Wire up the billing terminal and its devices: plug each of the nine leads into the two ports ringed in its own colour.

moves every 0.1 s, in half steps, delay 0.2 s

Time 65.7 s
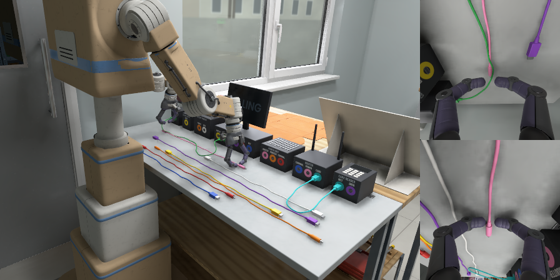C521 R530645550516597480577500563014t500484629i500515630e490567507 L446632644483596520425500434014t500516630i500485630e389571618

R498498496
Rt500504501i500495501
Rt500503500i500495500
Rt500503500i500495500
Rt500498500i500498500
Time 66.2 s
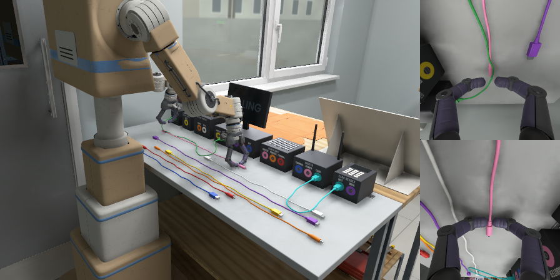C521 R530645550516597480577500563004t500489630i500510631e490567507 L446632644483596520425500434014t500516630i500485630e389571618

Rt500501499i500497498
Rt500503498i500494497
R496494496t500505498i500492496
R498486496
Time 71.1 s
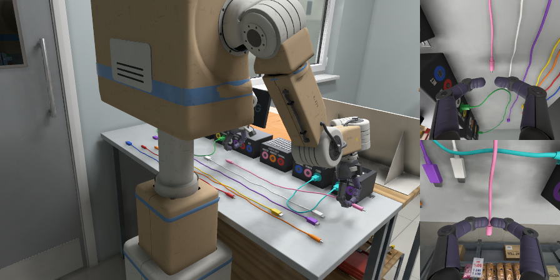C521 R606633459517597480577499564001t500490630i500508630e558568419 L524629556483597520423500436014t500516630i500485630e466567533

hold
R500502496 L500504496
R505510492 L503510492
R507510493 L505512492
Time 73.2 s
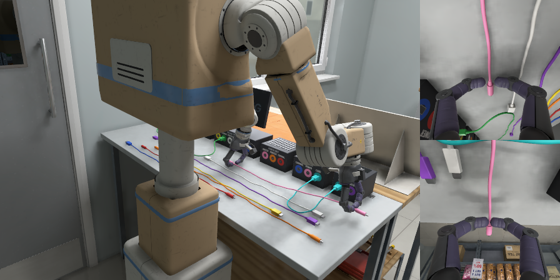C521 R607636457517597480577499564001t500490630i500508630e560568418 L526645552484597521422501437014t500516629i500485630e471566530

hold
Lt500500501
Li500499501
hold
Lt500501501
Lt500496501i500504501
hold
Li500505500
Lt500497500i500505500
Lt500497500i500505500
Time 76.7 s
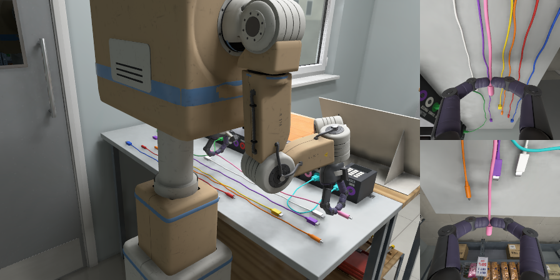C521 R584626438517597481576499565001t500491630i500508630e527578410 L503626534484597520424501435001t500510630i500492630e445576528

R498498500498500500500t500502499i500496498
hold
R498496500
hold
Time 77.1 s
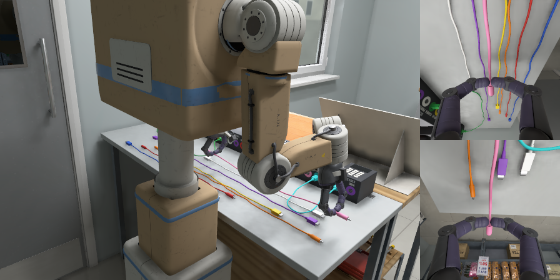C521 R584626438517596480576500565001t500490630i500508631e527578410 L503626534484597520424500435001t500510630i500492630e445576527

hold
R498498500
hold
R499498508500496500500 L502496504500504500500
R502498524500486500500 L511496513500514500500
R504496545500474500500 L524498522500526500500
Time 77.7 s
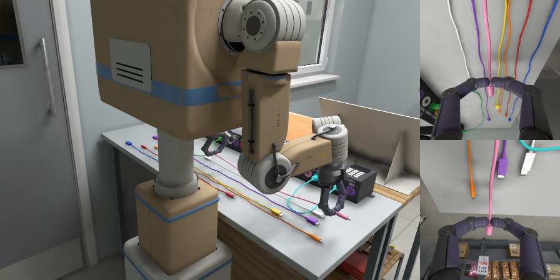C521 R584626438517596480575500566001t500490630i500508631e528578410 L503626534484597520423500436001t500510630i500492630e446576527

R506496565500462500500e527494529 L533498529500538500500
R505498577500454500500 L541496532500546500500
R503498581500450500500 L543496530498550498500
R499496578502450500500t500503498i500495497 L542498524498552498500
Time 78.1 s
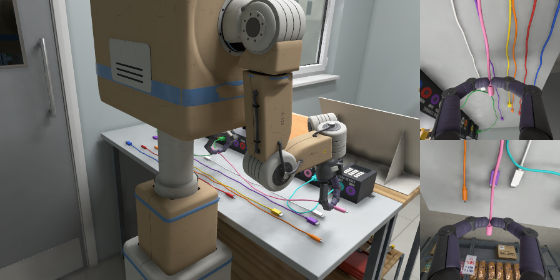C521 R586626450521596484559500581001t500490630i500508631e534577415 L510626539488597523411500455001t500510630i500492630e450575529

R493496576502448500500t500504498i500494497 L542498520500552498500
R487498575502448500500t500503498i500495497 L541498514500552498500
R485498575500448500500t500504498i500494497 L541498508500552500500
R481498573500448498500i500493496 L540498500500552500500
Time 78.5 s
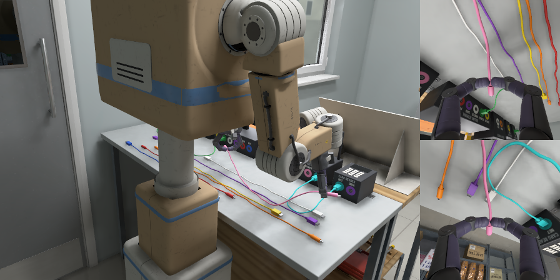C521 R585626470526596495519500598001t500490630i500508631e541575420 L521626545500597525400500498001t500510630i500492630e454573530

R477498570502448500500t500505497 L541498494500552498500
R474500568502448500500i500492495 L541500490500552498500
R472504568502448500500i500491495 L539504488500552498500
R474510564500450500500t500505497 L539508490500550498500
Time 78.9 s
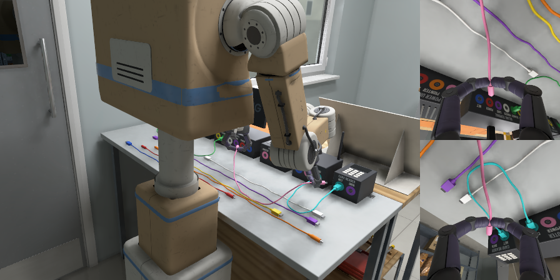C521 R581626484527596504484500599001t500491630i500508631e550571425 L530626544508597524405500532001t500510630i500492630e458572530

R478514562500452502500 L539514494500548500500
R487520553502460502500 L534520497500540500500
R494528546502466502500 L530528501498534498500
R499528534502474500500 L524528504498526498500
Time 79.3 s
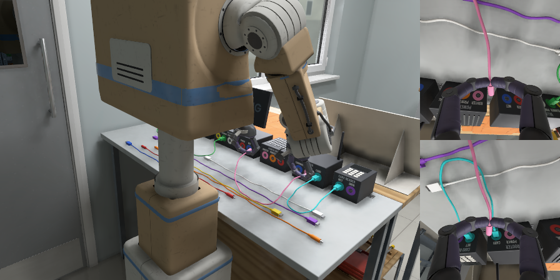C521 R576629498524596513449501586000t500491630i500508631e560564431 L539629543516597519424500565001t500510630i500492630e463569532

R502524522502484500500 L516526505500516500500
R505518513502492500500 L510518505500508500500
R507506507 L505506507
R506498505t500504498i500494497 L505498507
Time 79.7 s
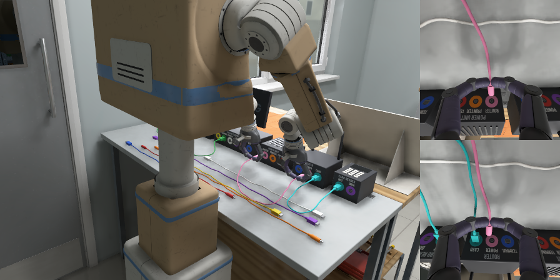C521 R577637505521596517435501576000t500491630i500508631e563560435 L544636544519597516436500577001t500510630i500492630e467566535

R504496502502500500500t500502499i500496498 L504496502
R502496502
L500496500
hold
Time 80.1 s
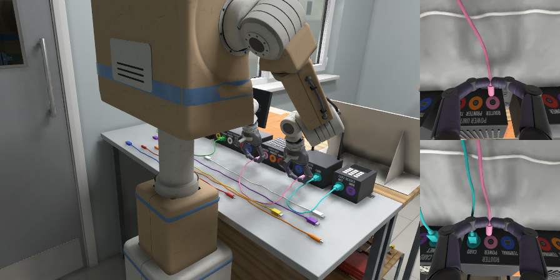C521 R578637506521596518435500576001t500490630i500508631e563560435 L545637545519597516436501577001t500510630i500492630e469566535

hold
hold
hold
hold
R498498498
hold
hold
R498496498
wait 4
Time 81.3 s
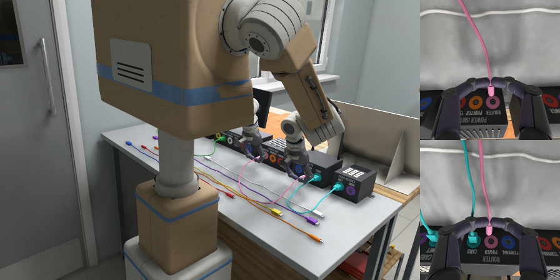C521 R579637506521596518435500576001t500490630i500508631e563560435 L546637545520597516436501577001t500510630i500492630e469565535

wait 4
R500496500 L498498502
R500496504 L500498504
R501496510 L501496506
R503496510500502498500 L503496506
R503496508 L503498506
R503496506 L505498507
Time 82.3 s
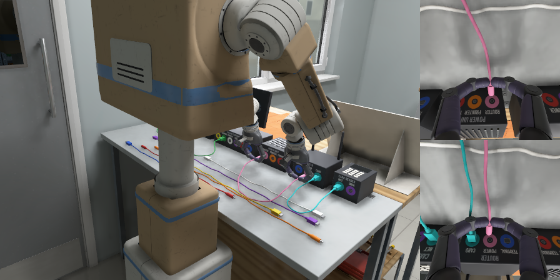C521 R579637508522596518436500577001t500490630i500508631e563559437 L547637546520597516436501577001t500510630i500492630e470565535

R503496506502500500500 L505496507
R505496507 L508494505
R508496505 L508496505
R508496505 L505498507
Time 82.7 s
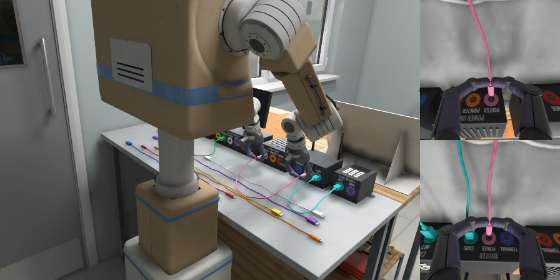C521 R581637510522596519436500577001t500490630i500508631e563558439 L548637548520597516436501577001t500510630i500492630e472563536

R508498505 L505498507
R505496507 L505496507
R505496507 L505496507
R507496507t500503498i500495497 L507494507
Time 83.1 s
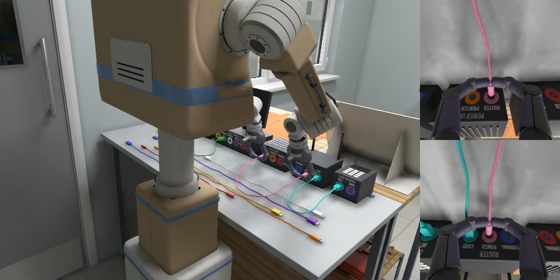C521 R582637511522596519436500577001t500490630i500508631e563556441 L550637549519597516436500577001t500509630i500492630e474561536

R511496507t500504498i500494497 L509494507
R511494509i500493496 L511494509
R513494511t500505497i500492495 L511494511500500498500
R513494511i500491495 L511494511
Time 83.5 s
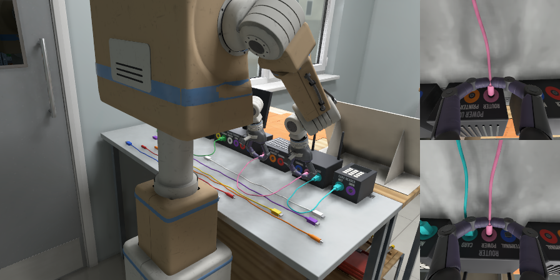C521 R584637512522596518435500576001t500490630i500508631e563555443 L551637550519597516436500577001t500510629i500492630e476560537

R500498500500500500500t500506497 L500498500500500500500
L496498496500500500500
hold
R498494498
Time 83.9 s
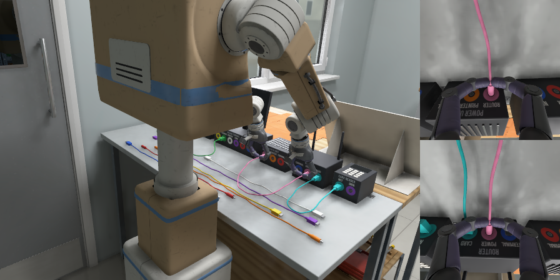C521 R584637513522596518436500576001t500491630i500508631e563554444 L552637551519597515436500577001t500510629i500492630e477559537

hold
hold
R504494502 L502494502
R509494507 L507494507t500496498i500507496
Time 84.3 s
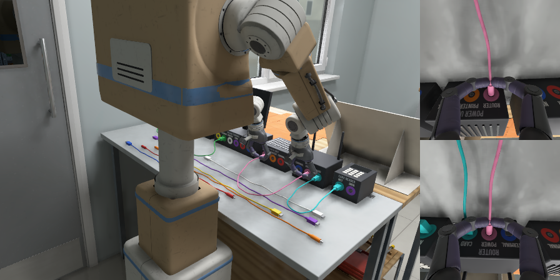C521 R584637513522596518436500576001t500491630i500508631e563555443 L552637551520597516436500577001t500510629i500492630e476560537

R511494509t500504498i500493496 L509494509i500506497
Lt500497498
R506494505 L504498502
R500496498t500503498i500494497 L498498498t500497499i500505498
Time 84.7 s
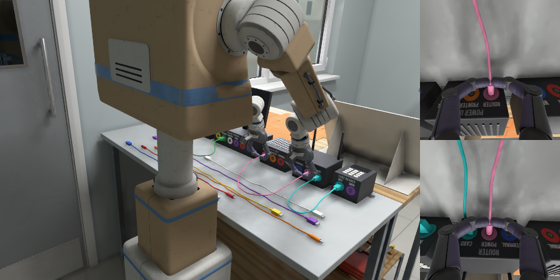C521 R584637513522596518435500576001t500491630i500508631e563553445 L552637551519597516436500577001t500510629i500492630e478558537

R496496496 L494498495
R495496493 L492498495
L492498495
R494498495t500503499i500495498
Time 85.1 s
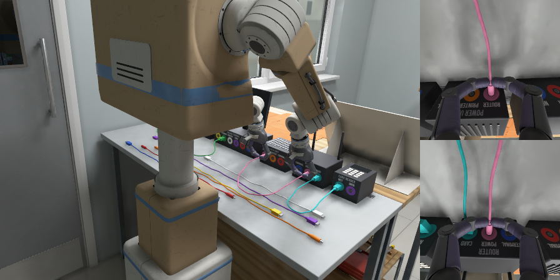C521 R584637513522596518436500577001t500490630i500508631e563555443 L552637551520597516436501577001t500510630i500492631e476560537

Rt500502499i500496498
hold
hold
R496496496t500500499i500499498 L496496498t500500499i500502498
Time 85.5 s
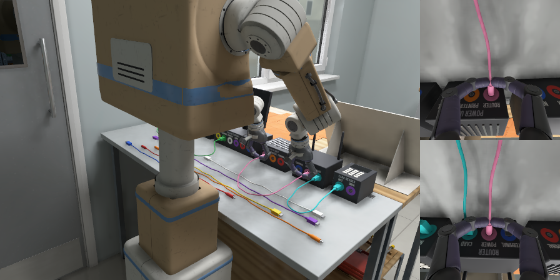C521 R584637513522596518436500577001t500490630i500508631e563555443 L551637551520597516436501577001t500510630i500492631e476560537

R496492496t500497500i500504499 L494492495t500503499i500497499
R493474491500502500500t500495500i500507500 L489474493500498500500t500505500i500493500
R488456483500508500500t500495500i500507500 L481456492500492500500t500505501
R485448466500524500500 L466446497500478500500
R486446453500540500500i500502500 L447446503500460500500
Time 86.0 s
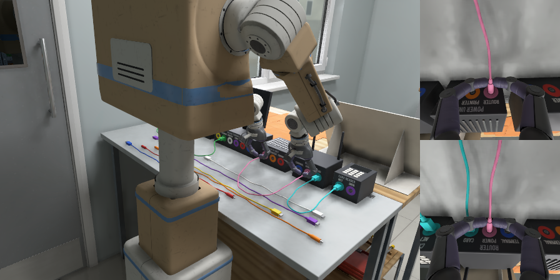C521 R582631510523596518440500580012t500485630i500514631e564556440 L549630550519597516433501574012t500515630i500486631e473562536

R493460447500548500500 L441462507500450500500
R495478449500552502500 L441482511500446500500
R496490451500554502500 L447492513502446502500
R496496451498554500500 L447496511502446502500
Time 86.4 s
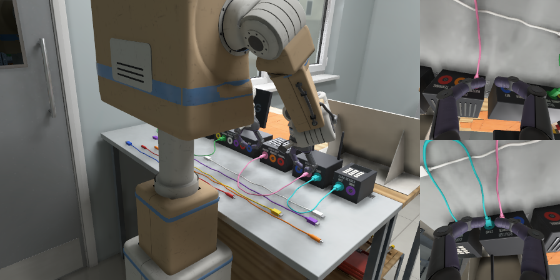C521 R581624500526596511467499594014t500484630i500515631e558563434 L538624551513597521413501549014t500516631i500485631e463569533

R496498451498554500500 L449498509500446500500
R496498451500554502500 L449498511500448500500
R496498453500554500500 L449498511502448500500
R498500454500552500500 L449502509502448500500
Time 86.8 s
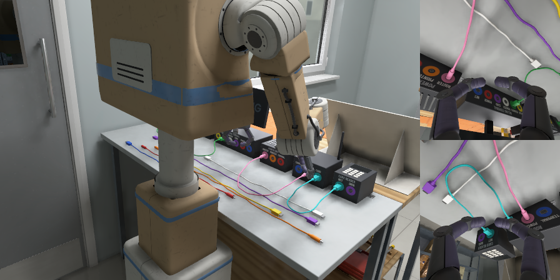C521 R581624489527596499508499600014t500484630i500515631e549569432 L526624554503597525400501510014t500516631i500485631e457572532

R498504454500552500500 L449504511500446502500
R498508452500554500500 L447508513500446502500
R498514452500550500500 L447512513500450500500
R498518452500548500500 L447518511500452500500
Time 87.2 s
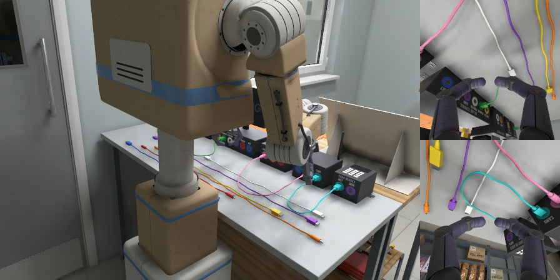C521 R581625479524597489547499588014t500484630i500515631e544572428 L515625557493597524405500469014t500516631i500485631e452573533

R498518456500540500500 L453518512502458500500
R500518462500532500500 L459518510502466502500
R499516472500524500500 L469516507500476500500
R498512480500516500500 L478512504500486500500
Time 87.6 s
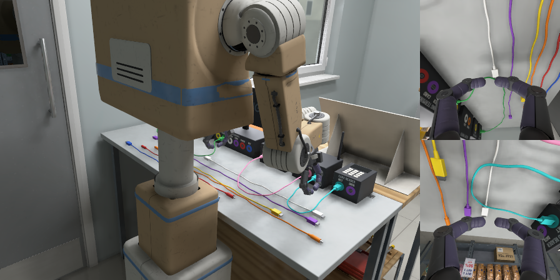C521 R581630470519597482572499570014t500484630i500515631e543574422 L504630559485597521419500441014t500516631i500485631e446574533

R499504490500508500500 L488504501500492500500
R500500496
hold
hold
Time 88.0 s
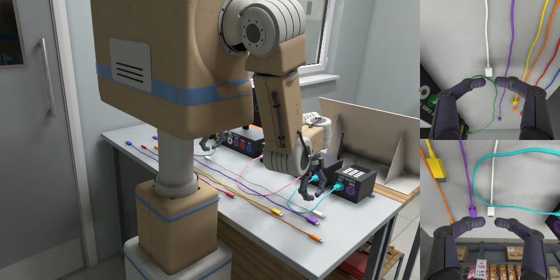C521 R581632467517597480577499564014t500484630i500515631e543574421 L501632560484597519424500435014t500516631i500485631e445575532

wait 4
L500498498
hold
hold
hold
L500514500
L502532502502502500500
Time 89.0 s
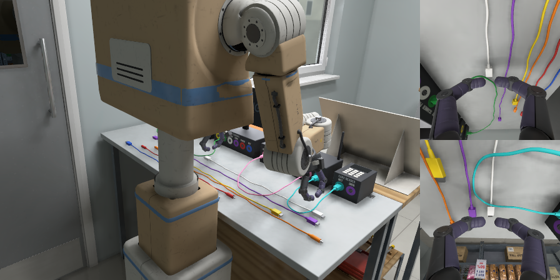C521 R581632467517597480577499564014t500484630i500515631e543574421 L502632560484597519424500435014t500516631i500485631e445575532

L502538502
L500540500
L500534498
L498526498
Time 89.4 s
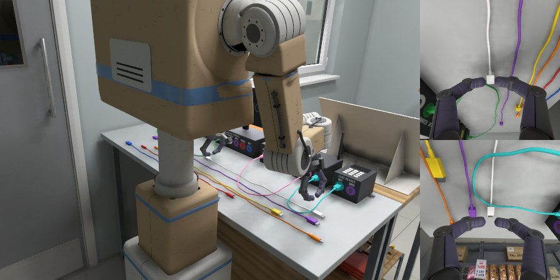C521 R581632467517597481577499564014t500484630i500515631e543574421 L502641561483596520423500436014t500516631i500485631e446574533

L498518498
L498512498
hold
hold
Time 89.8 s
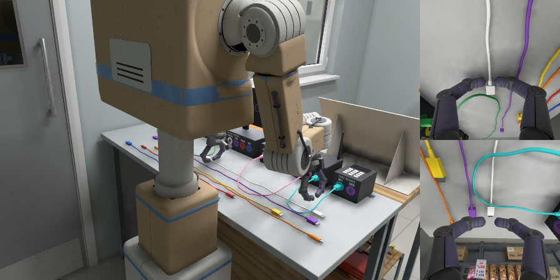C521 R581632467517597481577499564014t500484630i500515631e543574421 L502645560483597520423500436014t500516630i500485631e447574533

hold
L498500500i500499500
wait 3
Lt500496501i500504501
hold
Lt500496500i500505500
Lt500497500i500505500
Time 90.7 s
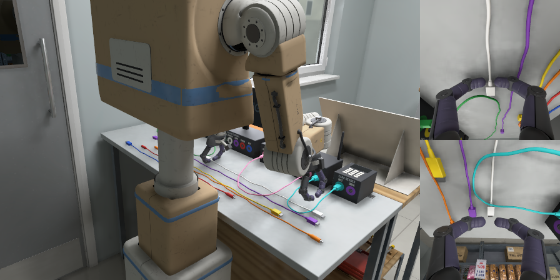C521 R581632467517597481577499564014t500484630i500515631e543574421 L502645561484597520423501436008t500512630i500488630e447574533

Lt500497500i500505500
Lt500502500i500500501
Lt500499499i500503498
Lt500497498i500506496
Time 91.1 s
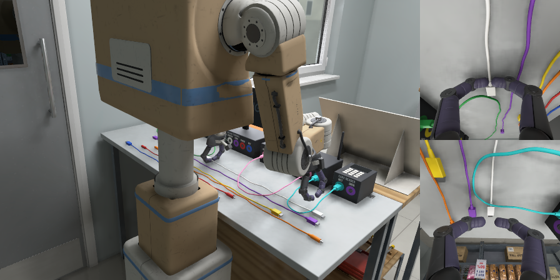C521 R581632467517597480577499564014t500484630i500515631e543574421 L502645561484597520423501436002t500510630i500491631e447574533

Lt500495498i500508496
Lt500496499i500506497
Lt500498500i500504499
Lt500499500i500503499
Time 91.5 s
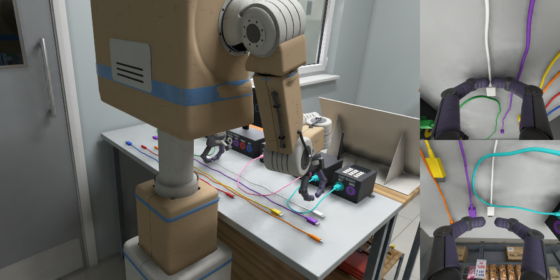C521 R581632467517597481577499564014t500484630i500515631e543574421 L502645560484597520423501436001t500510629i500492630e447574533

hold
Lt500498499i500505498
Lt500497499
Li500506497
L498496498t500496498i500507496
L498492498i500508496
R493494505 L498480502t500497498i500505497
R485492515 L495464506t500498499i500503498
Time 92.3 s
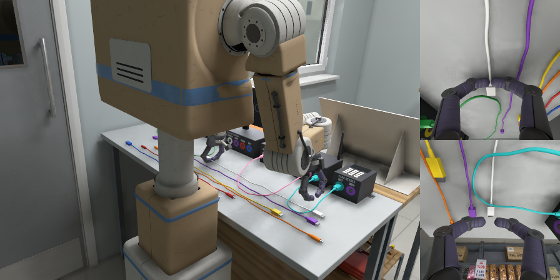C521 R581632467517597480577499564014t500484630i500515631e543574421 L502645560484597520423500436001t500510629i500492630e447574533

R478488524 L487454513
R471486531 L473450528i500504498
R471486531500500502500 L469458533t500497499i500505498
R480490522 L471472529500500502500t500497498i500506497
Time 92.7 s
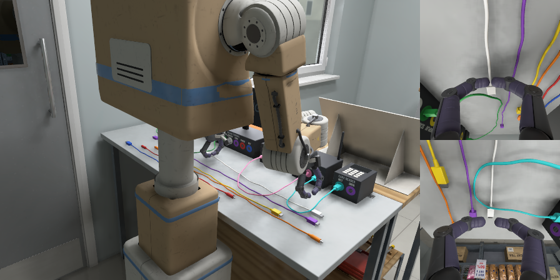C521 R577630471517597481577499564014t500484630i500515631e541574424 L500637563484597520423501436002t500510630i500492630e443575533

R489494511 L482484520t500496498
R496496504 L493492507i500507496
L498496500t500497499i500505498
Lt500498499i500504498
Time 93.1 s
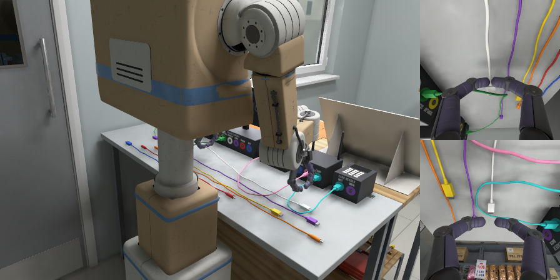C521 R573629476516597480577500564014t500484630i500515631e541573427 L495633569483597520423500436001t500510630i500492630e441575534

hold
hold
B500502500
B500509500
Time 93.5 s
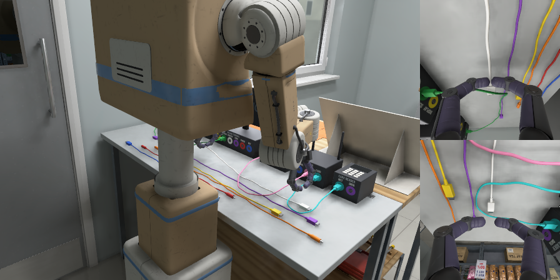C521 R574629476516597480577500564014t500484630i500515631e541573427 L495633569483597520423500436001t500510630i500492631e441575534

B500518500
B500528500
B500536500
B500544500
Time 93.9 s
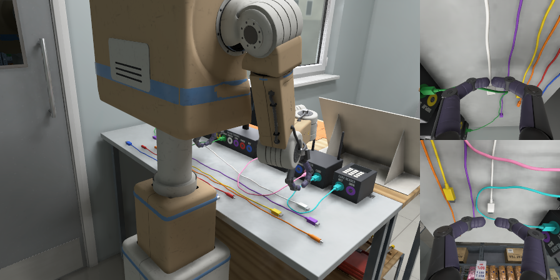C521 R569629481516597481577500564014t500484630i500515631e536573433 L491632574483596520423500436001t500510630i500492631e436575540

B500550500
B500557500
B500562500
B500566500
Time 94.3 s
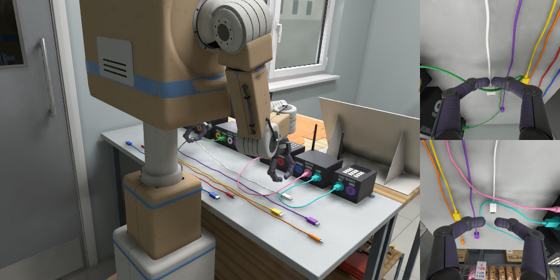C521 R557629495516597481577500564014t500484630i500515631e522573449 L479632588483596520423500436001t500510630i500492631e422575556

Lt500497498i500505497 B500566500
Lt500498499i500504498 B500566500
B500564500
Lt500497498i500505497 B500563500
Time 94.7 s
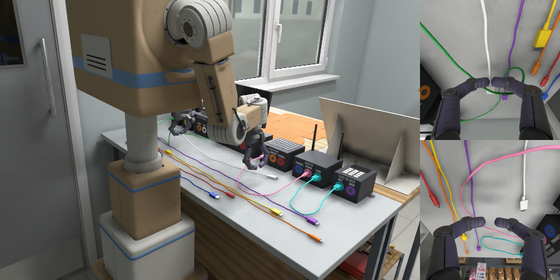C521 R536629520516597480577500564014t500484630i500515631e503573471 L458633613483597520423500436001t500510630i500492631e404575578

Lt500498499i500504498 B500559500
Lt500497499i500505498 B500552500
R501498494500500500500 Lt500498499i500504498 B501547500
B501539500
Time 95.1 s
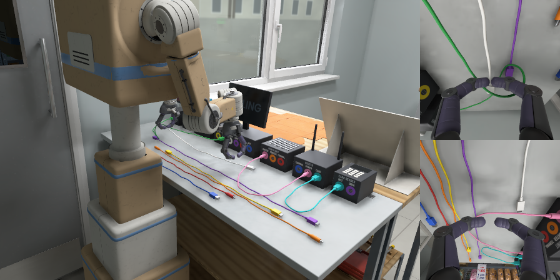C521 R521629538516597480577500564014t500484630i500515631e487573491 L443633631483597520423500436001t500510630i500492631e387575598

B500530500
B499521500
B500511500
hold
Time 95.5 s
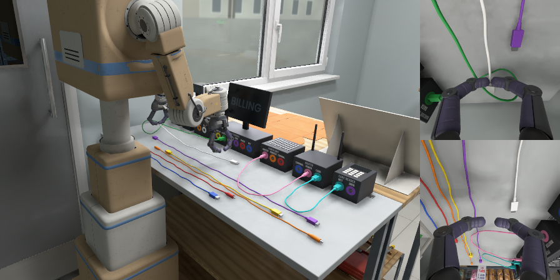C521 R511629550516597480577500564014t500484630i500515631e478573501 L433633643483597520423500436001t500510630i500492631e378575609

R502498498
hold
hold
hold
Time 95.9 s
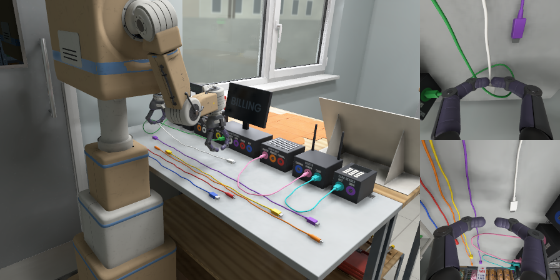C521 R510629551516597480577500564014t500484630i500515631e477573502 L432632644483596520423500436001t500510630i500492631e378575610

hold
hold
hold
R498506498 L496504498
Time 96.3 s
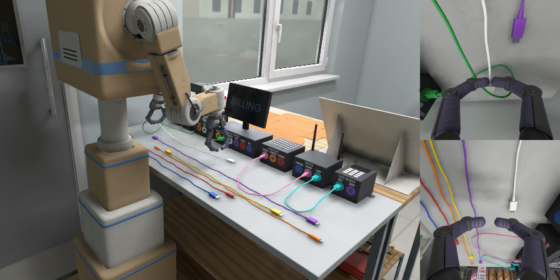C521 R510629551516597480577500564014t500484630i500515631e477573503 L432633644483597520423500436001t500510630i500492631e378575610

R496512500 L492510497
R496512500 L492512497500498500500
R496508500500498500500 L494510497
R496504498 L496504498
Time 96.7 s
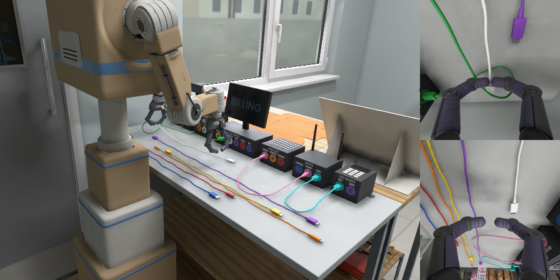C521 R510631551516597480577500564014t500484630i500515631e478573502 L431635644483597520424500435001t500510630i500492631e377575610

hold
hold
hold
R509482513502496498500
R521472528502490498500
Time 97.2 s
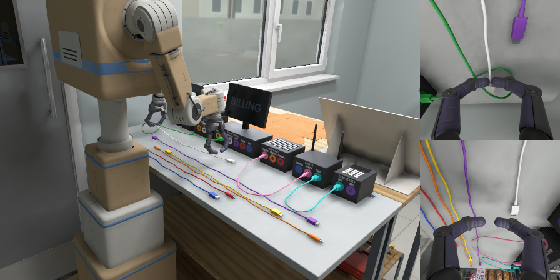C521 R509632551516597480576501565014t500484630i500515631e479573502 L431636644483597520424500435001t500510630i500492631e377575609

R531484539500484500500
R534502543500482500500
R529510535500488500500
R516514520502492500500
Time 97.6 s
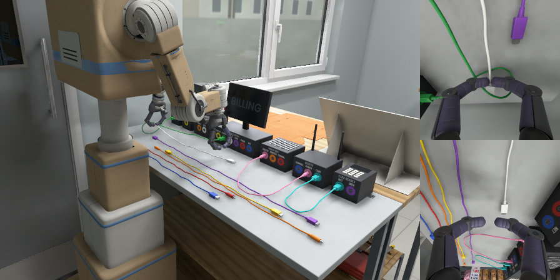C521 R515629558519597482570500571014t500484630i500515631e485569509 L431636644483597520424500435001t500510630i500492631e377575609

R505508507
R500500500
hold
hold
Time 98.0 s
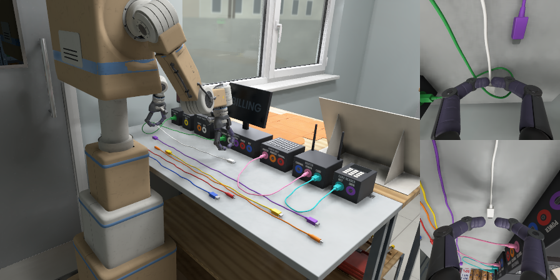C521 R518632563519597483566500575014t500484630i500515631e488566511 L431636644483597520424500435001t500510630i500492631e377575609

hold
R500516498
R500534498498500500500
R502538496
